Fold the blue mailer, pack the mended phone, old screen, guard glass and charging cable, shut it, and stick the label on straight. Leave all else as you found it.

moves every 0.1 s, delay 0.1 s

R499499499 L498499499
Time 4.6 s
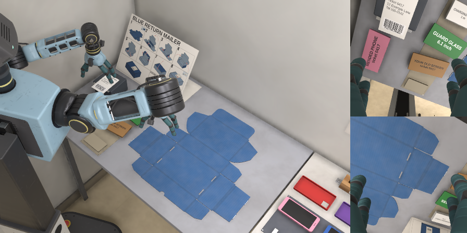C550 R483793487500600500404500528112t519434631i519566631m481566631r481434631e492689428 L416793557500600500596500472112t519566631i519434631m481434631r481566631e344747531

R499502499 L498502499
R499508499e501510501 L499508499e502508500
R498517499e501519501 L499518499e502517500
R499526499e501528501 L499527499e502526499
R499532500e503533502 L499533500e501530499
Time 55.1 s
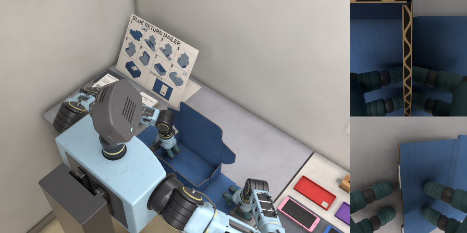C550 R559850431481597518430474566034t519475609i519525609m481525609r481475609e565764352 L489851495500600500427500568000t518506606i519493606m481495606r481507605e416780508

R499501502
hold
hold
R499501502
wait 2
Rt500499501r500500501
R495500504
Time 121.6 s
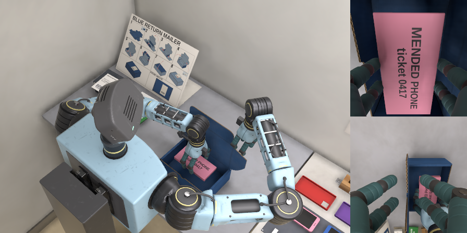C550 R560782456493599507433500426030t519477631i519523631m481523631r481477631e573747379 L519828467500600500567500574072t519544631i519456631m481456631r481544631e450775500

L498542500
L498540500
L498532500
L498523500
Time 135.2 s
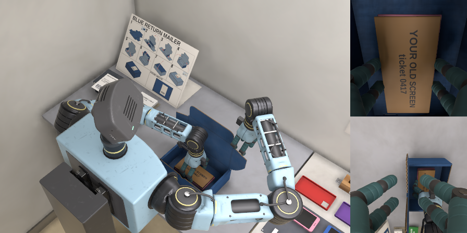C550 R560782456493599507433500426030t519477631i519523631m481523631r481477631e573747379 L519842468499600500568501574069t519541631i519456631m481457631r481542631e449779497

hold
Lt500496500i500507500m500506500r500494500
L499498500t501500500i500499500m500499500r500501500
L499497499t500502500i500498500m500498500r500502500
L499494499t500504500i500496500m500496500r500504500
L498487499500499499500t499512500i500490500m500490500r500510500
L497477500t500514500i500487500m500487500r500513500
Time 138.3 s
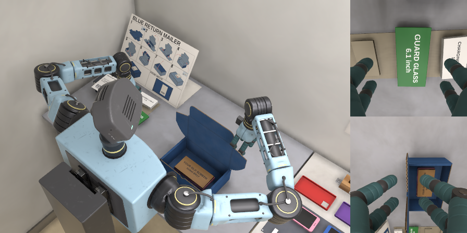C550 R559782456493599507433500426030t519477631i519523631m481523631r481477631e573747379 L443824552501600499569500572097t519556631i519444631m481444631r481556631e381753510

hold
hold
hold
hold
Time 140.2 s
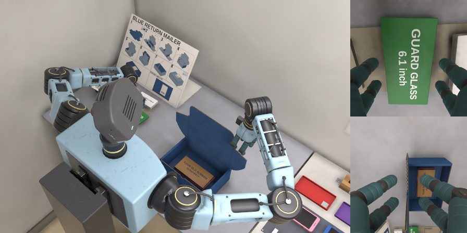C550 R560782456493599507433500426030t519477631i519523631m481523631r481477631e573747379 L449842549499600500569500572078t519548632i519454632m481453632r481546632e388759511

hold
hold
Lr500501500
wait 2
Lt500495500i500505500m500505500r500495500
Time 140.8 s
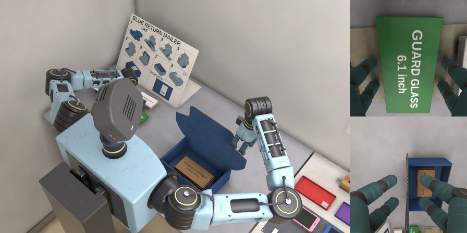C550 R560782456493599507433500426030t519477631i519523631m481523631r481477631e573747379 L449845549500600501569500572087t519552631i519449631m481448631r481552631e389760511

hold
Lt500495500i500505500m500505500r500495500
Lt500495500i500505500m500505500r500495500
Lt500495500i500505500m500505500r500495500
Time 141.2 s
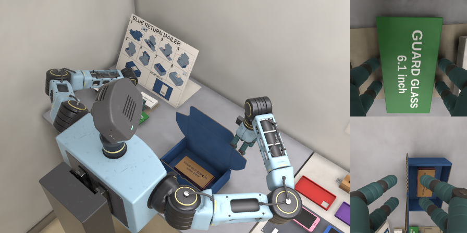C550 R560782456493599507433500426030t519477631i519523631m481523631r481477631e573747379 L449845549500600501569500572076t519546631i519454631m481453631r481547631e388760511

Lt500495500i500505500m500505500r500495500
Lt500495500i500505500m500505500r500495500
Lt500499500i500501500m500501500r500499500
Lt500496500i500507500m500506500r500494500
Lt500493500i500512500m500512500r500489500
Lt500490499i500516499m500516499r500485499
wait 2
Lt500491500
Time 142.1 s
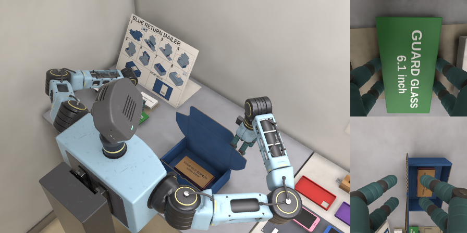C550 R560782456493599507433500426030t519477631i519523631m481523631r481477631e573747379 L449845549500600501569500572068t519542631i519458631m481458631r481542631e388760511

L500497498
L499494498
L499487499
L499479499499500499500
L500469499
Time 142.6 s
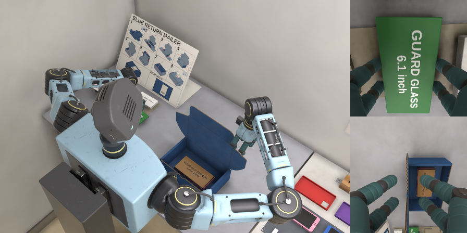C550 R560782456493599507433500426030t519477631i519523631m481523631r481477631e573747379 L449843549499600501569500572068t519542631i519458631m481458631r481542631e387759511

L500460499
L500454498
L501450495
L505455486
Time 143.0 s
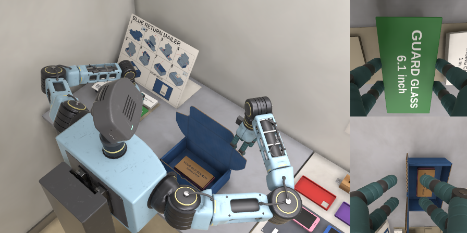C550 R560782456493599507433500426030t519477631i519523631m481523631r481477631e573747379 L449830549501600500569500572068t519542631i519458631m481458631r481542631e384754511

L511465473
L519478458
L525490445
L530498436500499500500
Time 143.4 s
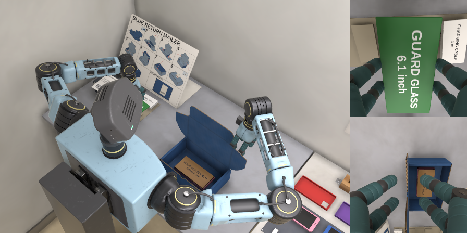C550 R559782456493599507433500426030t519477631i519523631m481523631r481477631e573747379 L453819540501600500569499572068t519542631i519458631m481458631r481542631e383752511

L531503432
L534504431499498500500
L537504433e531518509
L542503437
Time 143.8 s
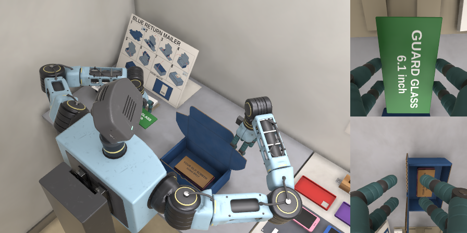C550 R560782456493599507433500426030t519477631i519523631m481523631r481477631e573747379 L463820519500600501568499573068t519542631i519458631m481458631r481542631e389757512

L547502443
L552501446
L555500448
L557500449
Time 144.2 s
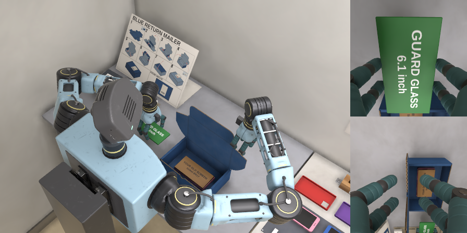C550 R560782456493599507433500426030t519477631i519523631m481523631r481477631e573747379 L478821501500600500568500573068t519542631i519458631m481458631r481542631e406765515

L557500449
L557501450
L557500450
L556501451
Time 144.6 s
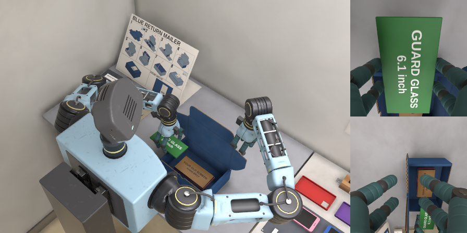C550 R560782456493599507433500426030t519477631i519523631m481523631r481477631e573747379 L497821485499600500568501573068t519542631i519458631m481458631r481542631e429771511

L553500453
L546500459500499499500
L535500469
L522500480
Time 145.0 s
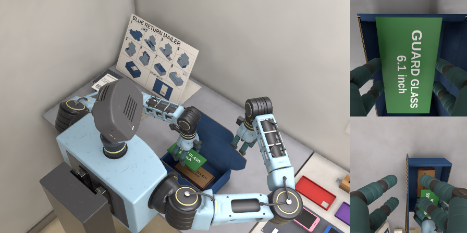C550 R560782456493599507433500426030t519477631i519523631m481523631r481477631e573747379 L514822471499600500568501574068t519542631i519458631m481458631r481542631e447773503

L510500490
L503499496
hold
hold
